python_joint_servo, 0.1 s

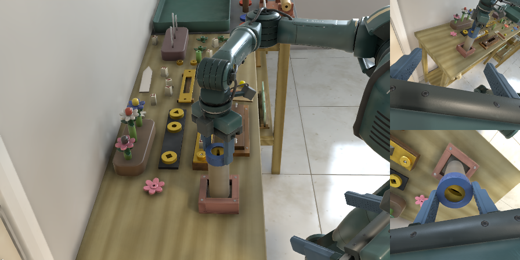R joints 89 18 -82 93 -91 98 -155, 450 -24 161, 0 0 -100, -76 65 0, 57. L joints -17 49 77 140 -58 89 -10, 265 314 335, 65 -64 -41, -70 -72 2, 110. Torso joints 378. Base. Camera 377 740 839, 12 -77 -62, -99 -11 -6
right.servo_j([1.551, 0.311, -1.436, 1.615, -1.586, 1.703, -2.705])
right.gripper.move(0.057)
left.servo_j([-0.298, 0.852, 1.347, 2.438, -1.015, 1.558, -0.170])
left.gripper.move(0.110)
torso.move(0.378)
base.move(0.000, 0.000, 0.000)

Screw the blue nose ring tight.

right.servo_j([1.548, 0.312, -1.432, 1.618, -1.587, 1.707, -2.218])
right.gripper.move(0.054)
left.servo_j([-0.298, 0.851, 1.348, 2.438, -1.015, 1.559, -0.170])
